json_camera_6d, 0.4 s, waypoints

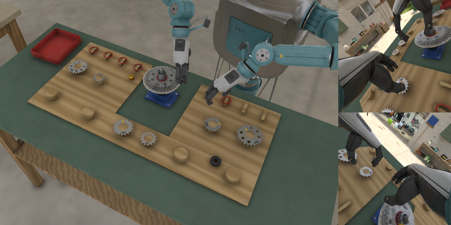R 57 -139 1098, 12 62 77, -23 78 -59, 50, tips 15 15 124, 24 80 125, 6 80 125. L 172 -56 1083, -12 52 85, 86 -37 35, 50, tips 15 -14 125, 24 -79 126, 6 -79 125. Base. Camera 960, 2 -62 -79
{"right": {"position": [0.057, -0.139, 1.098], "rotation": [0.966, 0.102, -0.238, -0.227, 0.776, -0.588], "gripper": 0.050, "thumb": [0.015, 0.015, 0.124], "index": [0.024, 0.080, 0.125], "middle": [0.006, 0.080, 0.125]}, "left": {"position": [0.172, -0.056, 1.083], "rotation": [-0.493, -0.773, 0.399, 0.861, -0.367, 0.351], "gripper": 0.050, "thumb": [0.015, -0.014, 0.125], "index": [0.024, -0.079, 0.126], "middle": [0.006, -0.079, 0.125]}, "base": [0.000, 0.000, 0.000]}

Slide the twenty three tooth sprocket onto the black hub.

{"right": {"position": [0.162, -0.032, 1.090], "rotation": [0.963, 0.041, -0.265, -0.197, 0.780, -0.594], "gripper": 0.050, "thumb": [0.015, 0.015, 0.124], "index": [0.024, 0.080, 0.125], "middle": [0.006, 0.080, 0.125]}, "left": {"position": [0.274, 0.025, 1.076], "rotation": [-0.748, -0.630, 0.210, 0.638, -0.594, 0.490], "gripper": 0.050, "thumb": [0.015, -0.013, 0.125], "index": [0.024, -0.079, 0.126], "middle": [0.006, -0.079, 0.125]}, "base": [0.000, 0.000, 0.000]}
